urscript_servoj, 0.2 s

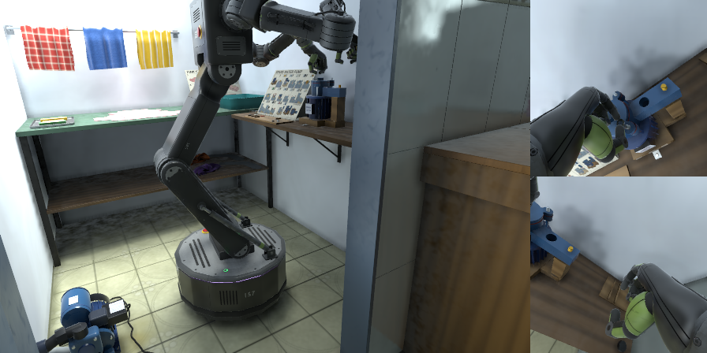R joints 62 50 -53 123 52 -90 52, 473 -185 1036, 0 0 -100, 99 13 0, 23, tips 17 21 106, 17 73 107, 6 44 74, -10 40 66, -21 39 60. L joints 65 24 -64 111 34 -105 74, 495 70 997, -1 1 -100, -99 -15 0, 3, tips 17 -33 107, 18 -58 108, 7 -43 69, -10 -41 61, -21 -40 55. Torso joints 457. Base. Camera -329 -1296 1027, 35 88 -32, 93 -38 -3
servoj([1.0848, 0.8744, -0.9208, 2.1420, 0.9039, -1.5681, 0.9001]) # right
rq_move(194) # right
set_thumb([0.017, 0.021, 0.106]) # right
set_index([0.017, 0.073, 0.107]) # right
set_middle([0.006, 0.044, 0.074]) # right
set_ring([-0.010, 0.040, 0.066]) # right
set_little([-0.021, 0.039, 0.060]) # right
servoj([1.1279, 0.4253, -1.1242, 1.9335, 0.5930, -1.8324, 1.2913]) # left
rq_move(248) # left
set_thumb([0.017, -0.033, 0.107]) # left
set_index([0.018, -0.058, 0.108]) # left
set_middle([0.007, -0.043, 0.069]) # left
set_ring([-0.010, -0.041, 0.061]) # left
set_little([-0.021, -0.040, 0.055]) # left
set_torso([0.457])
set_base([0.000, 0.000, 0.0000])

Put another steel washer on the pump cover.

rq_move(192) # right
set_thumb([0.017, 0.020, 0.106]) # right
set_index([0.017, 0.074, 0.108]) # right
servoj([1.1095, 0.4334, -1.1335, 1.9373, 0.5770, -1.8170, 1.2951]) # left
rq_move(254) # left
set_thumb([0.017, -0.035, 0.106]) # left
set_index([0.018, -0.055, 0.107]) # left
set_ring([-0.010, -0.040, 0.061]) # left
set_little([-0.020, -0.039, 0.056]) # left
set_base([0.000, 0.000, 0.0005])
